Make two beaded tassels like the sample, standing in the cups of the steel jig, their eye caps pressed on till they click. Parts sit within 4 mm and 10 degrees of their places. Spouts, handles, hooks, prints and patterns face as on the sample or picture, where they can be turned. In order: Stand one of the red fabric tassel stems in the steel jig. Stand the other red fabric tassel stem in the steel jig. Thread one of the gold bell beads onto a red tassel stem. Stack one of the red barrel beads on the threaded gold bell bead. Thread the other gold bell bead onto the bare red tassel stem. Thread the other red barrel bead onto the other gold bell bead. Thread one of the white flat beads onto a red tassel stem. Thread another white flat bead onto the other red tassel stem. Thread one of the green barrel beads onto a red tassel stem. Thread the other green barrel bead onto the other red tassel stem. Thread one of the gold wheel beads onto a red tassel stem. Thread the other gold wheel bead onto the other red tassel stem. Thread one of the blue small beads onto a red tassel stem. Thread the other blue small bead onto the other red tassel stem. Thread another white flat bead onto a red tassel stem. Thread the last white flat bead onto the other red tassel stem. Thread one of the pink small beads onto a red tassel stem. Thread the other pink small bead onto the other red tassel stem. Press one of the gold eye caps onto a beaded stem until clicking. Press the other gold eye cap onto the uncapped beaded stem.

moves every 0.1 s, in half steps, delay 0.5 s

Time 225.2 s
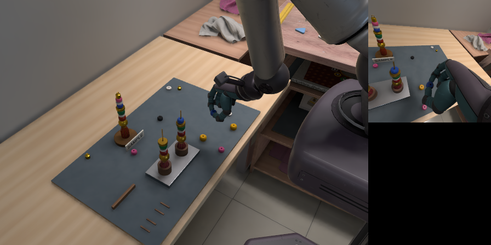C543 R514649414468594492474500596006t518532606i518561608m506545563r490541557l478541551e520517373

R441492453497524500500
R448500461498522501500
R456504467500516503500e530666284
R468502478501510504500e529640343
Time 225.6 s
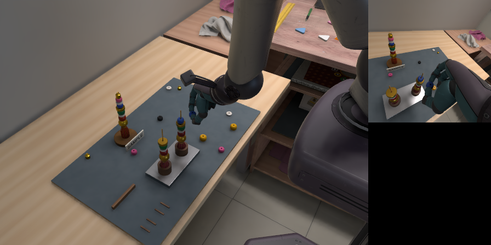C543 R499640402467594497489499599006t518532606i518561608m506545563r490543556l478542551e527511344

Re520584416
hold
hold
hold
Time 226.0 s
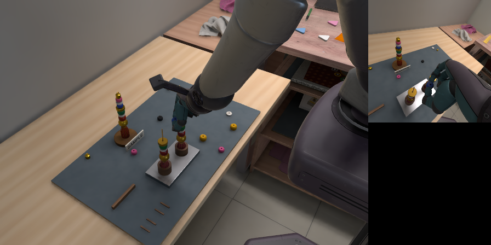C543 R491640396468595500502501600006t518532606i518561608m506545563r490543556l478542551e529520320

hold
hold
hold
R505500503
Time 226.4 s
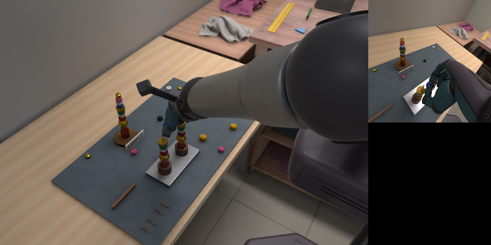C543 R486640393466594502506500600006t518532606i518561608m506545563r490543556l478542551e532538301

hold
hold
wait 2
R496500501
R489500502
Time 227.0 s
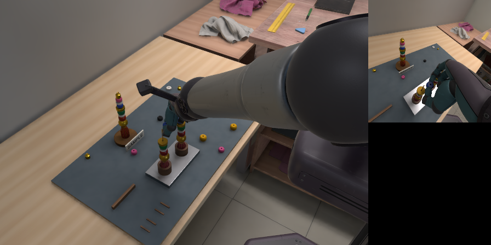C543 R487640393466594502506500600006t518532606i518561608m506545563r490543556l478542551e532537301

R483500502
R486502502
R490506501
R496508501
R501512502
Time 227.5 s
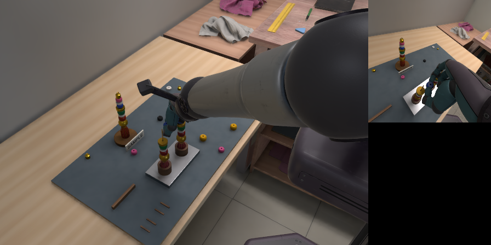C543 R486640393466594502506500600006t518532606i518561608m506545563r490543556l478542551e532538301

R503514500
R504524502
R503532500
R501538502
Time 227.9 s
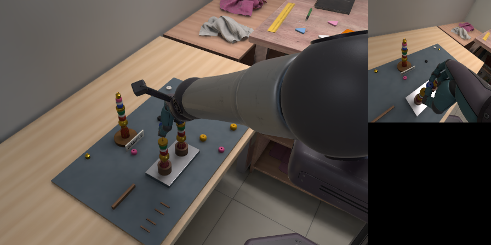C543 R484641393466594502506500600006t518532606i518561608m506545563r490543556l478542551e531541300

R501540502
R504536502
R504528502t500503498i501495497e467460566
R504518502t500501499i500498499e474464559
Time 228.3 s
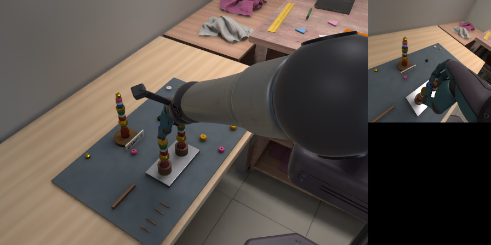C543 R484644393466594502506500600006t518532606i518561608m506545563r490543556l478542551e529541302

Rt500499500i500501500
R503504500t500496500i500503500
Rt499494500i499505500
Rt499493501i499507499m500499505r500498504l500499503
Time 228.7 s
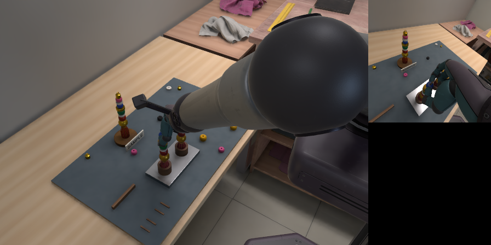C543 R483650393466594502506500600006t518532606i518561608m506545563r490543556l478542551e523538310

Rt499497500i499505500m500498507r500499503
Ri500502500m500498507r500498507l501498506
Rm500500506r500500504l500499503
R513496500m500500505r500500504
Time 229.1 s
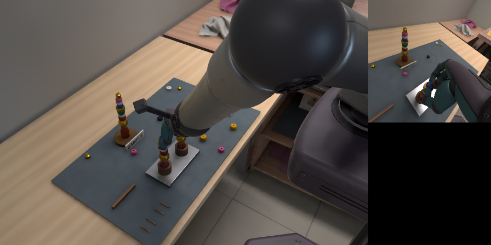C543 R483652393466594502506500600010t518530606i518563608m506545563r490543556l478542551e522535315

R528492499500504500500r500500502l500500502
R559494502500508500500r500500502
R593502507500512500500r500500502
R614514525500514500500t500499500i500501500r500500502l500500502
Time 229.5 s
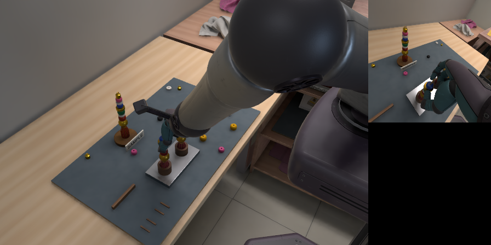C543 R483652393466594502506500600016t517525606i517568608m506543570r490541561l479540555e522535315

R618526551500514500500r500499501
R609536575498512501500r500499501l501500501
R598544592498510501500l501500501
R587548604498510501500
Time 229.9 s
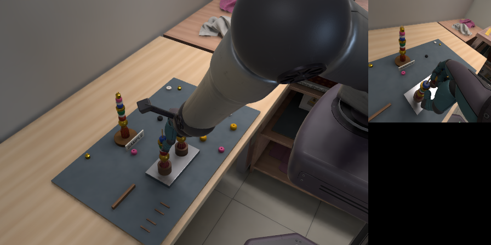C543 R487652393467594503508500600015t517525606i517568608m506543574r490541564l478539557e522532316

R580548611498508501500
R572548617498508501500e470562664
R569548623498508501500e485562661
R566548625500508500500e500562653
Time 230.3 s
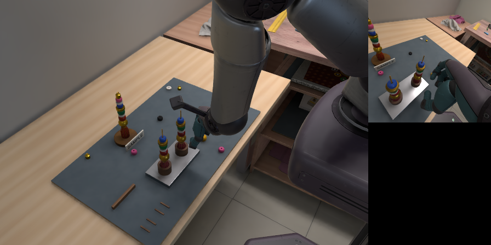C543 R507656403467594506517499599017t517525606i517569608m506543574r490540566l479539559e512528344

R562548626500508500500e512560643
R559550626500510500500
R555554625500510500500
R546554605500510500500
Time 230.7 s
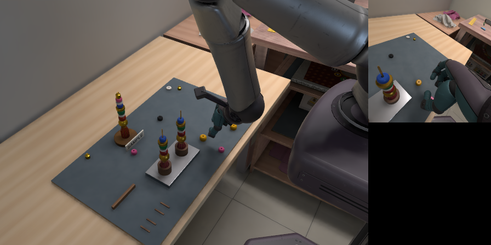C543 R520664421467594507522500598017t517524606i517569608m506543574r490540566l479539560e506538372

R534548579500510500500
R522536547
R511520522
hold
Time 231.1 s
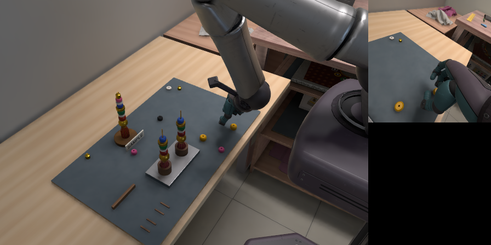C543 R528672440467594508526501597017t517524606i517569608m506543574r490540566l479539560e507545390

hold
hold
hold
hold
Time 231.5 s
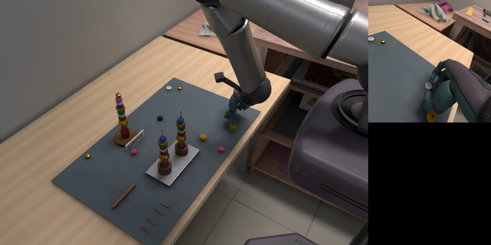C543 R534680455468594510531501595017t517524606i517569608m506543574r490540566l479539560e512554405

hold
R499498498
hold
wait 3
R504510502
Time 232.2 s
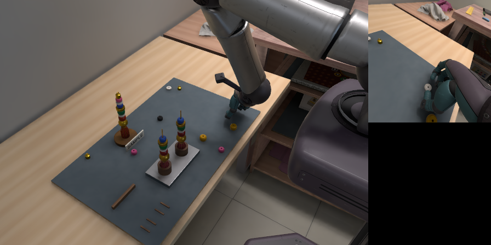C543 R535681455468594510532501595017t517524606i517569608m506543574r490540566l479539560e512555405

R504520505i500499500
R504528505t500503499i500497499m500500499r500500499l500500499
R503526503t500505500i500495500m500500501r499500500l500499500
R503520500i500495500m500500501r499500500e493524498
Ri500496501m500500501r500500501
